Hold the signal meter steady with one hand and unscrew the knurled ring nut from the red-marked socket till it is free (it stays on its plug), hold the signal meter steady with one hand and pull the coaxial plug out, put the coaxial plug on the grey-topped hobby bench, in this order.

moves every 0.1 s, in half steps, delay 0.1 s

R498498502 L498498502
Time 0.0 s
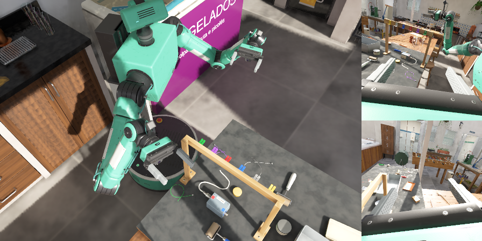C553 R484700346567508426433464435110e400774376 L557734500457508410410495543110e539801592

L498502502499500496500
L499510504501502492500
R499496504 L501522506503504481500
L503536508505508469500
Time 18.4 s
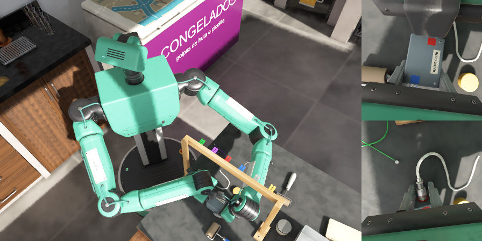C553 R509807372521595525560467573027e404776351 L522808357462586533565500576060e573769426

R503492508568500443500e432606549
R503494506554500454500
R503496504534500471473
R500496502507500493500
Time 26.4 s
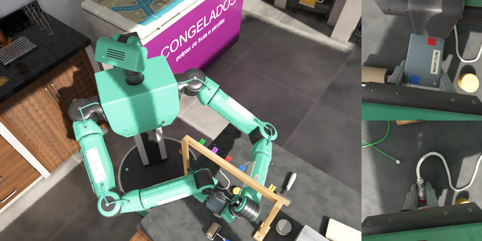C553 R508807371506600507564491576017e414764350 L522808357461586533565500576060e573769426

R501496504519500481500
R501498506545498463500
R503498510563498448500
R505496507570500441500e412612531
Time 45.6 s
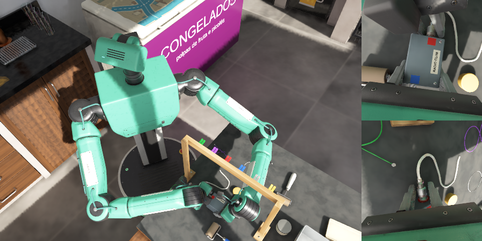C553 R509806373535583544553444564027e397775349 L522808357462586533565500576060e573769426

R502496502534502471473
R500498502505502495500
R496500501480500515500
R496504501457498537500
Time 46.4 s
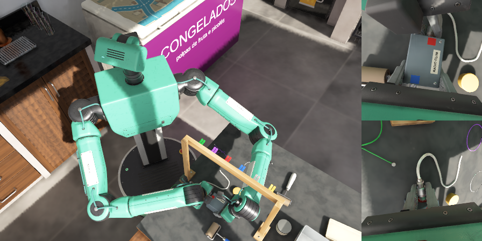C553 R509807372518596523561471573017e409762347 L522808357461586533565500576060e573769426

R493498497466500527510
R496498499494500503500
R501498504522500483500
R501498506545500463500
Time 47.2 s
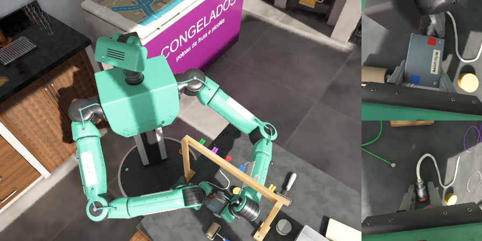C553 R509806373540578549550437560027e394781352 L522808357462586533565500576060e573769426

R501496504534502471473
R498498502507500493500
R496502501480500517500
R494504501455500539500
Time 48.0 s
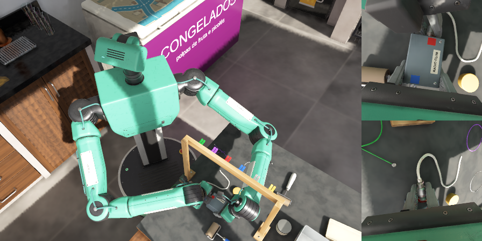C553 R509806372524593529560463571017e403767347 L522808357461586533565500576060e573769426

R492498499466500529500
R492498501484500515500
R494498501495500505500
hold
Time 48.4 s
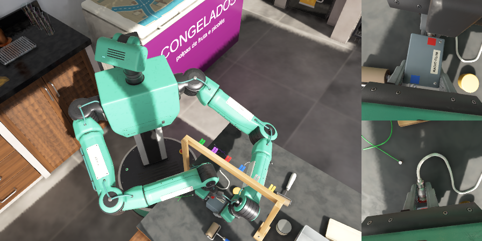C553 R508807371501600500564499576017e416755348 L521808357461586533565500576060e573769426

hold
R498498502513500492510
R503498504527498480500
R505498505547500461500
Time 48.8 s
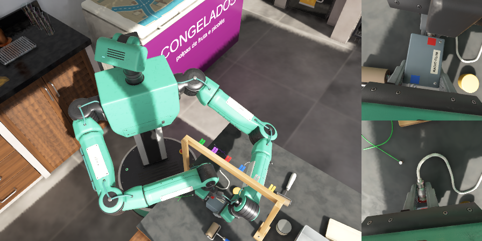C553 R508807371505600507564492576027e412758347 L521808357461586533564500577060e573769426

R505496507563500448500e406602508
R503496508570500441500e407620526
R503494510568500441500e423616542
R503494506552500456500e452590542
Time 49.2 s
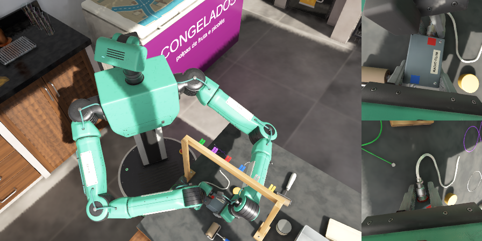C553 R509806373535583544553444563027e397775349 L521808357461586533564500577060e573769426

R500496502532502471473
R498498502505500493500
R498500500480500517500
R496502501457500539500
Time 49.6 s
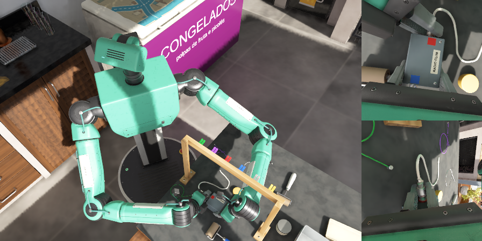C553 R509806373550563560540422548017e392784353 L521808357461586533564500577060e573769426

R493504497439500552500
R493504495432500557500
R491502493432500557500
R493498495446500545500
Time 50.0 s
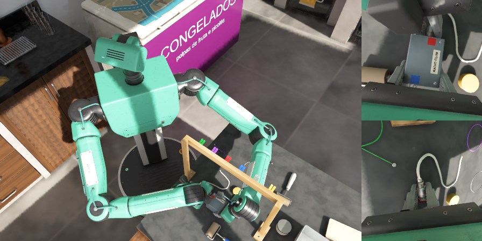C553 R509807372524593529560463571017e403767347 L521808357461586533565500576060e573769426

R495498497466500527510
R496496501494500503500
R498496502522500483500
R501498506547498463500
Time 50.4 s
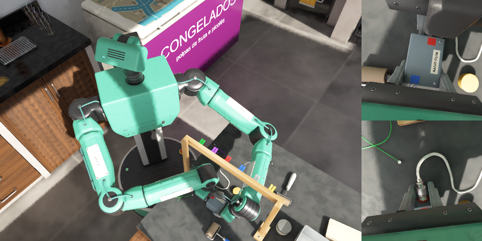C553 R508807371503600503564495576027e415755348 L522808357461586533564500577060e573769426

R503498510563498448500e406604508
R503494510570500441500
R503492510568500441500
R503494506554500454500
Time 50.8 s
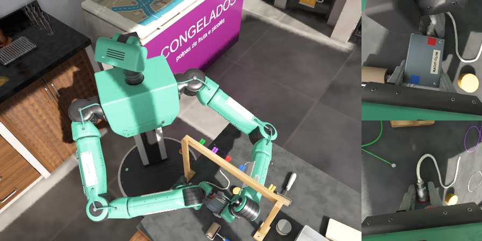C553 R509806373539578549550437560027e394780351 L522808357461586533564500576060e573769426

R502496502532502471473
R500498502505502493500
R498500500482500515500
R496502501457498537500
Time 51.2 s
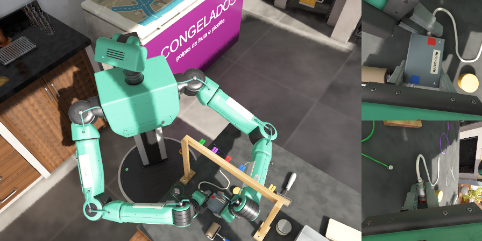C553 R510805373550563560540422548017e392784353 L522808357462586533564500576060e573769426

R493504497439500552500
R491504495430500559500
R491502493432500557500
R493500495446500545500
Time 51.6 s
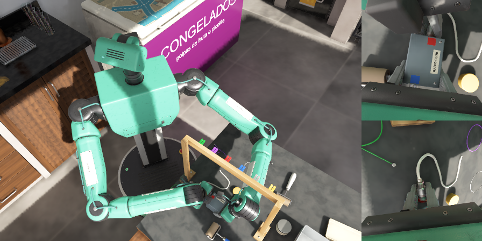C553 R509807372523593529560463571017e403766347 L522808357461586533565500576060e573769426

R493498497466500527510
R496498499494500503500
R500498502520500483500
R501498506545500463500e427574497
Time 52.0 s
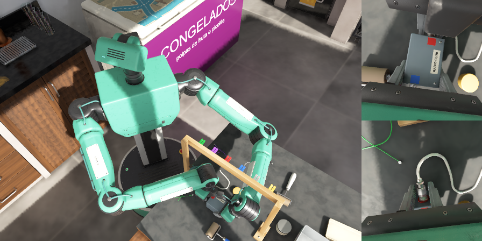C553 R508807371505600506564492576027e412757347 L522808357461586533564500577060e573769426

R503496510563498448500
R503496510570498441500
R503494510568500441500
R503494506554502454500
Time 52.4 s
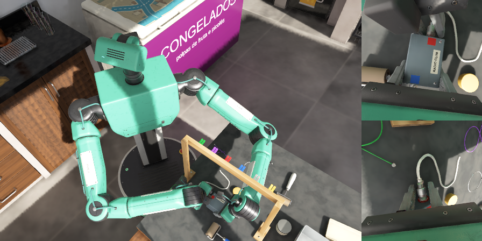C553 R509806373535583544553444564027e397774349 L522808357461586533565500576060e573769426

R502494502534502471473
R500496502507500493500
R498500500480500515500
R496504501455500537500
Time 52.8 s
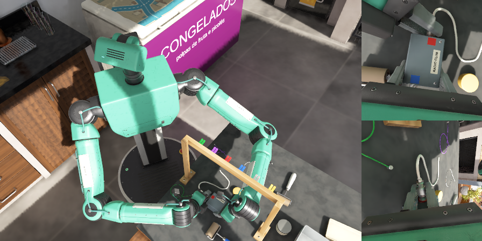C553 R509805373550562560540422548017e391783353 L522808357461586533564500576060e573769426

R493504497439500552500
R493504495432500559500
R491502493432500557500
R493500495446500545500
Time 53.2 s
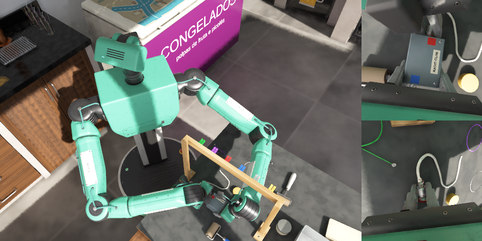C553 R508807372518596523562471573017e409760346 L522808357461586533565500576060e573769426

R493500497468500527510
R496498499494500503500
R498498502520498483500e465536495
R501498506545498463500
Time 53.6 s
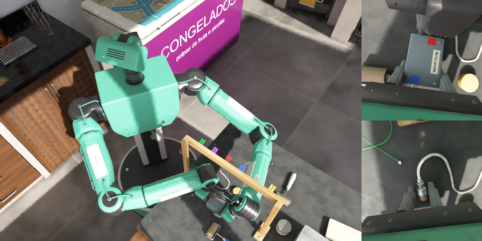C553 R508807371505600506564492576027e412757347 L522808357461586533564500577060e573769426

R503498510563500448500
R503494510570500441500
R503492510568500441500
R503494506554500454500
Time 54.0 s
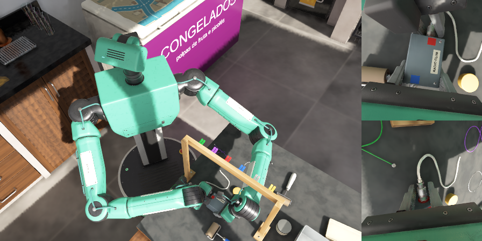C553 R509806373539578548550438560027e393779350 L522808357462586533565500576060e573769426

R502496502534500471473
R500496502507500493500
R498500502482500515500
R494504501457500537500
